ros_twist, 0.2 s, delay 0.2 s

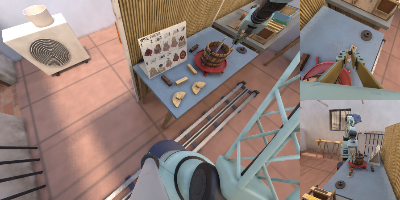R 1086 39 921, 47 -2 -88, -5 -100 0, 14. Base. Head 31 64. Camera 33 242 1445, 38 23 -90, 51 -86 0

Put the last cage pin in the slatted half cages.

twist: {linear: {x: 0.000, y: 0.000, z: 0.124}, angular: {x: 0.00, y: 0.00, z: 0.00}}
gripper: {position: 0.007}
cmd_vel: {linear: {x: 0.000, y: 0.000}, angular: {z: 0.00}}
head: {pan: 0.00, tilt: 0.00}
